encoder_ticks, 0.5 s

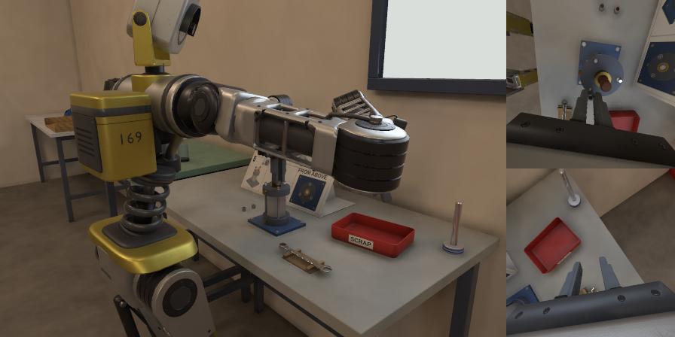R joints -12 82 13 135 -117 87 68, 362 -375 199, 37 -18 -91, -44 -90 0, 32. L joints 73 6 -77 95 -106 102 165, 379 -46 159, 0 0 -100, 98 -18 0, 12. Torso joints 465. Base. Camera -364 -765 473, 64 72 -26, 74 -67 -2
1916,2983,2196,3580,718,3042,2822,32,2878,2116,1168,3125,839,3207,3921,12,465,0,0,2048

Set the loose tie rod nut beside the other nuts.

1918,2986,2192,3580,718,3039,2824,32,2945,2254,1150,3239,928,3185,3535,0,465,0,0,2048
